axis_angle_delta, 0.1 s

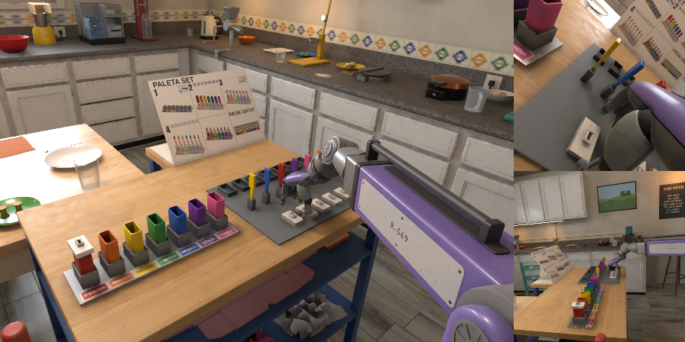R 626 -211 45, 0 0 -100, 100 3 0, 42, tips 15 6 122, 15 89 122, 6 36 87, -9 31 78, -18 32 70. Base. Camera 39 409 589, 68 -57 -46, -62 -78 4

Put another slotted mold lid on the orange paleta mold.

position: 0.3 0.0 -2.1; rotation: -0.03 0.04 1.00 0.5; gripper: 3.5; thumb: 0.0 0.5 0.0; index: 0.0 -0.5 0.1; middle: 0.0 0.0 0.0; ring: 0.0 0.0 -0.1; little: 0.0 0.0 0.0
base: 0.0 0.0 0.0
